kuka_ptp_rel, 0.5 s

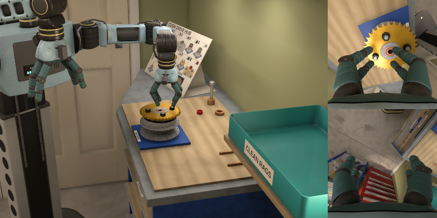R joints 132 17 -126 49 -47 102 114, 561 -192 372, 0 0 -100, 0 100 0, 112, tips 19 -66 131, 19 66 131, -19 66 131, -19 -66 131. L joints 87 62 -79 103 -90 100 -98, 466 297 162, -3 3 -100, -76 -65 0, 41, tips 19 29 131, 19 -28 131, -19 -28 131, -19 27 131. Torso joints 717. Base. Camera 1507 -717 785, -66 63 -41, 69 72 0

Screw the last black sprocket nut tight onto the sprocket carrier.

R: PTP_REL {A1 -0.05, A2 -0.04, A3 0.00, A4 -0.09, A5 0.00, A6 0.01, A7 -0.04}
L: PTP_REL {A1 -1.53, A2 8.90, A3 2.25, A4 6.93, A5 1.56, A6 -1.29, A7 39.83}
L: GRIP(41.0)
